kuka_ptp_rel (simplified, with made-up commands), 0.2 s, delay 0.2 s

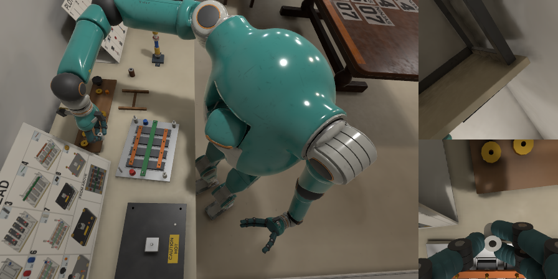R joints 73 67 -65 107 -97 83 -1, 455 -248 873, 1 0 -100, -56 -83 0, 5, tips 0 -11 145, 12 11 146, -12 12 146. L joints -12 4 36 26 -42 103 -107, 102 322 610, 97 -19 14, 7 81 58, 126, tips 0 75 145, 12 -74 147, -12 -74 147. Torso joints 468. Base. Camera 398 233 1544, -35 -36 -86, -84 53 12

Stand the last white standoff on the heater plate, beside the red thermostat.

R: PTP_REL {A1 1.96, A2 -5.59, A3 -1.08, A4 -0.13, A5 -1.66, A6 1.19, A7 -0.14}
R: GRIP(0.0)
R: SET_index({index_x 0.0, index_y -1.2, index_z -0.9})
L: PTP_REL {A1 -0.03, A2 -0.02, A3 0.00, A4 0.05, A5 0.00, A6 0.00, A7 0.00}
